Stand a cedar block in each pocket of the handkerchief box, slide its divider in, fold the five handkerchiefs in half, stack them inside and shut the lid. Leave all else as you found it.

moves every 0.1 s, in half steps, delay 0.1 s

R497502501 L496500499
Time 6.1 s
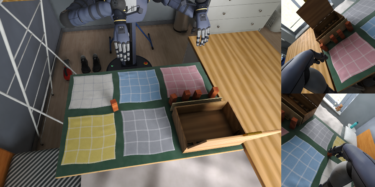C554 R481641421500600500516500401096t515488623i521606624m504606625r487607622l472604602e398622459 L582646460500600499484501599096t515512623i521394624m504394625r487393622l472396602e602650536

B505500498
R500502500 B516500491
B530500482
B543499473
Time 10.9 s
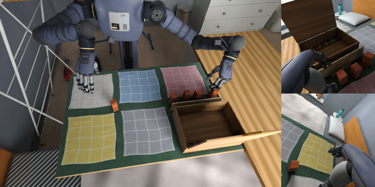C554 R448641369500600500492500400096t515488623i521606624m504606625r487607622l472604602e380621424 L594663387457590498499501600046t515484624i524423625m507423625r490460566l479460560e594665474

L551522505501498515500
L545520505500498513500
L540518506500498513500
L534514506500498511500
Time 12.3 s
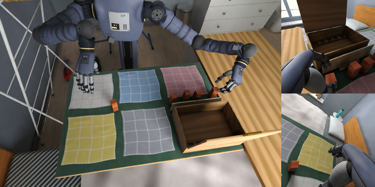C554 R448641369500600500492500400096t515488623i521606624m504606625r487607622l472604602e380621424 L609672389443582496496502600042t515481624i524424625m507424625r490460566l479461559e594665473

L502530501489500500500t499504500i500499500m500499500r500500501l500500501
L502530501489500500500
L499524502490502499500m500498501
L500518500492502499500
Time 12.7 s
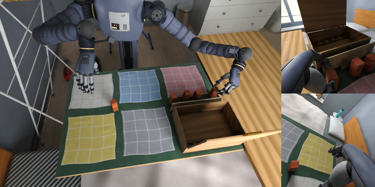C554 R448641369500600500492500400096t515488623i521606624m504606625r487607622l472604602e380621424 L609678389443581489496510599039t515479624i524425625m506425625r490460566l478461559e591671475

L500510500
hold
hold
Lt501496501i500504500m500504500
Lt501495501i500505500m500505500
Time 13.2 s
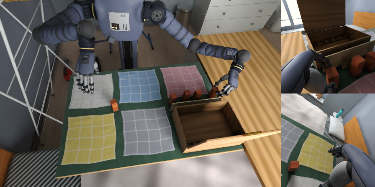C554 R448641369500600500492500400096t515488623i521606624m504606625r487607622l472604602e380621424 L609681389443581487496514599043t514482624i524425625m506424625r490460566l478461560e590673475

Lm500505500
Lt500495500i500505500m500505500
Lt500495500i500504500m500505500
Lt500495500i500505500m500505500
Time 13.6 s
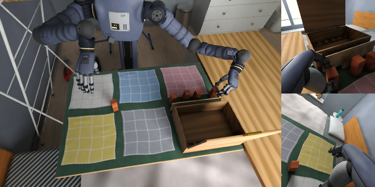C554 R448641369500600500492500400096t515488623i521606624m504606625r487607622l472604602e380621424 L609681389443581487496514599032t515477625i524430625m506430625r490460566l478461560e590672475

Lt500499500i500499500m500505500
Lt500495499i500502500m500502499
Lt501488497i499505499m500504498r500500498l501500498
Lt501481495i499508498m499507497r500500497
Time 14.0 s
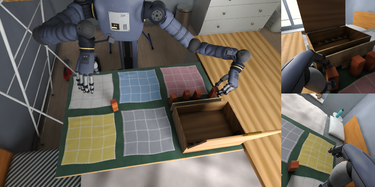C554 R448641369500600500492500400096t515488623i521606624m504606625r487607622l472604602e380621424 L609681389443581487496514599028t515475625i524431626m506433626r490460566l478461560e590672475

Lt501481495i499508498m499508497l501500497
Li499509498m499509497r500500497l501500497
Lr500500497
Lt502482495r500500497l500500498
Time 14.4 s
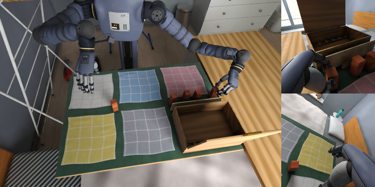C554 R448641369500600500492500400096t515488623i521606624m504606625r487607622l472604602e380621424 L609681389443581487496514599026t515473625i523432625m506433625r490460563l479461557e590672475

Lm500509497r500500497l500500498
L500498500500498500500
L499490502r500499497l500499498
L499478502500496500500
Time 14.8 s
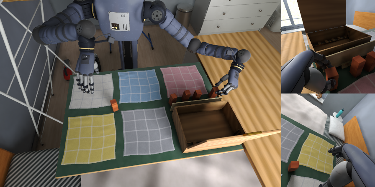C554 R448641369500600500492500400096t515488623i521606624m504606625r487607622l472604602e380621424 L610680389443581486496514599025t515473625i523433626m506433625r491460559l479461554e590673475

L499468502500494500500
L498462499500492500500r499499499l500499498
L500458500500492500500
L500458500500490500500
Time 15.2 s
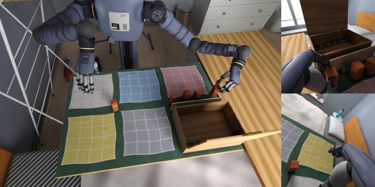C554 R448641369500600500492500400096t515488623i521606624m504606625r487607622l472604602e380621424 L609674389444581484491514599025t515473625i523433626m506433625r490459557l479459552e591672476

L498458499500486500500r500499499l500499499
L497456497500482500500
L499452491498478499500
L498450487498472499500
